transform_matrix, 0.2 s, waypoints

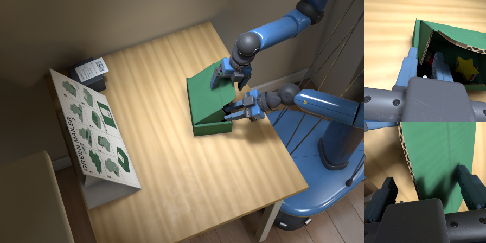R 431 -11 146, 26 0 -97, 97 2 26, 94. L 438 90 118, 85 -10 -51, -6 -99 9, 26. Base. Camera 646 900 1468, -3 -51 -86, -99 10 -3
right matrix: -0.018 0.965 0.260 0.431 1.000 0.018 0.001 -0.011 -0.004 0.260 -0.966 0.146; gripper: 0.094
left matrix: 0.518 -0.061 0.854 0.438 0.043 -0.994 -0.097 0.090 0.855 0.087 -0.512 0.118; gripper: 0.026
base: 0.000 0.000 0.000

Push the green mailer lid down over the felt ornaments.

right matrix: -0.018 0.966 0.256 0.431 1.000 0.019 0.000 -0.011 -0.004 0.256 -0.967 0.145
left matrix: 0.523 -0.172 0.835 0.433 0.026 -0.976 -0.218 0.093 0.852 0.136 -0.506 0.122
